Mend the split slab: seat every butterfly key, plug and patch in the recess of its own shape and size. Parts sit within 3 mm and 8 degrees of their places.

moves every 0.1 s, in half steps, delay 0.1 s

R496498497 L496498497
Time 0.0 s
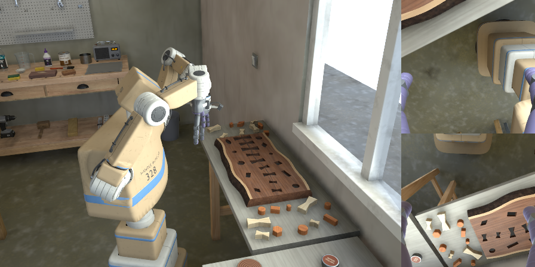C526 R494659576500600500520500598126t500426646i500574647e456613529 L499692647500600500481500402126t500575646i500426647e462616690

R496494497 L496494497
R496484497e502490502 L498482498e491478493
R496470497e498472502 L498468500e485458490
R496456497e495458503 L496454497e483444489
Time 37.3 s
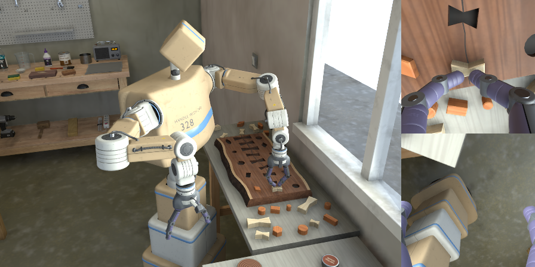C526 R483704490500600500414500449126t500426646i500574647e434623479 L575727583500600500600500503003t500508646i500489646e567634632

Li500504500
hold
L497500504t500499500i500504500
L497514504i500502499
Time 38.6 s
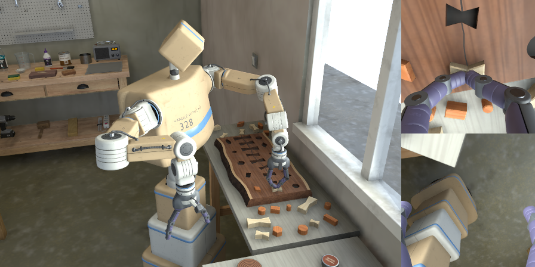C526 R483704491500600500414500449126t500426646i500574647e435623479 L575730583501600500600499503000t500503644i500492645e567636632

L496482512t500516502i500490501
L496470526t500526502i500478502
L498466542t500524501i500477502
L503468565
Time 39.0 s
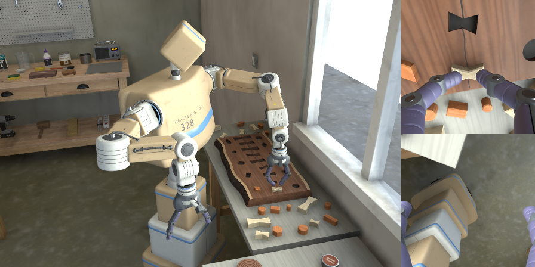C526 R484704490500600500414500449126t500426646i500574647e434623479 L575726587501600500600499503033t500526646i500476647e570632636

L506468584
L508468594
L507472602
L507472604e522472596
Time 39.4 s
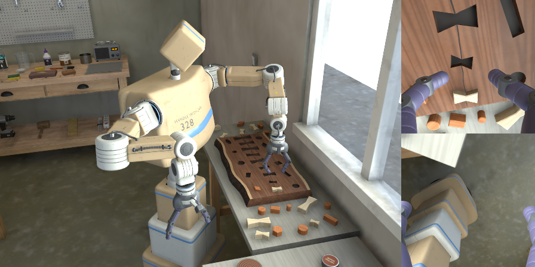C526 R484704491500600500414500449126t500426646i500574647e434623479 L576720605501600500600499503045t500531646i500469647e577628655

L507472604e511458591
L509472604e505462592
L509472606e500474599
L509472606e493484600
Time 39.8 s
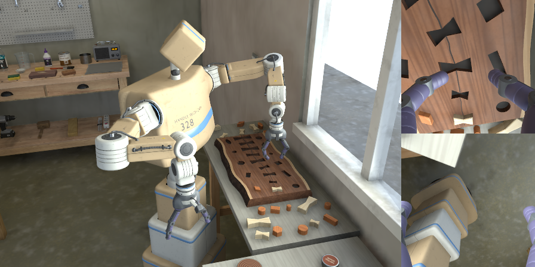C526 R483704490500600500414500449126t500426646i500574647e434623479 L578714626501600499600499503046t500532646i500469647e578621675

L507474606e487488603
L507474604
L507472604
L509472604
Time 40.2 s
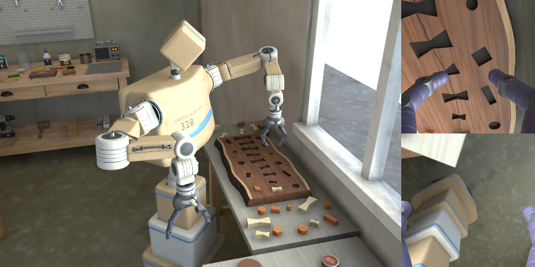C526 R483704491500600500414500449126t500426646i500574647e434623479 L580709648501600499600499503046t500532646i500469647e574619697

L507474600
L506478584e463500569
L503484559e471490544
L501488533
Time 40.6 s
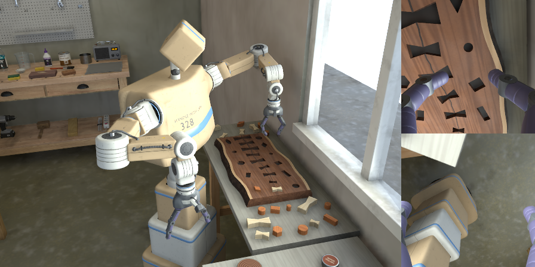C526 R483704491500600500414500449126t500426646i500574647e434623479 L582705665500600499600500503046t500532646i500469647e566620713

L500494512
hold
hold
hold
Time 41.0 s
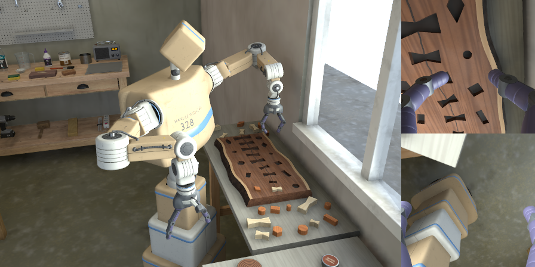C526 R484704491500600500414500449126t500426646i500574647e434623479 L582704666500600500600500503046t500532646i500469647e565619714

hold
L496498499
L496498497
hold
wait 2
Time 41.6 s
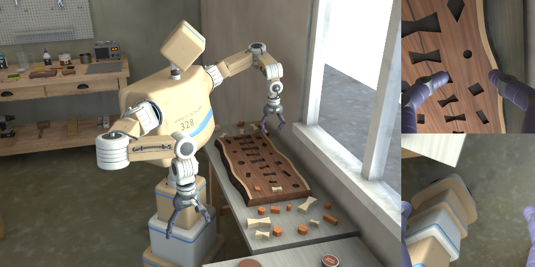C526 R484704491500600500414500449126t500426646i500574647e434623479 L582704666500600500600500503046t500532646i500469647e566619713

hold
B502499507
B505498521
B508496537
B511495550
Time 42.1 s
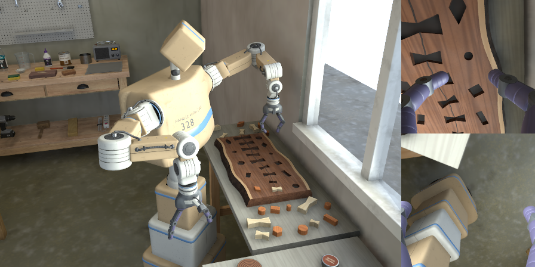C526 R489704490500600500416500446126t500426646i500574647e443623476 L580704669500600500600500507046t500532646i500469647e561619717

B514493561
B517493570
B518492576
B518492576
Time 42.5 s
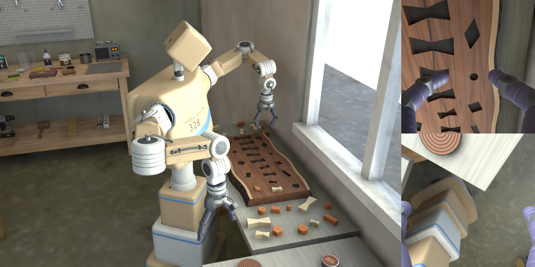C526 R515704491500600500427500432126t500426646i500574647e474623468 L573704683500600500597500525046t500532646i500469647e545619727

B517492576
B516493571
B514494561
B512494551
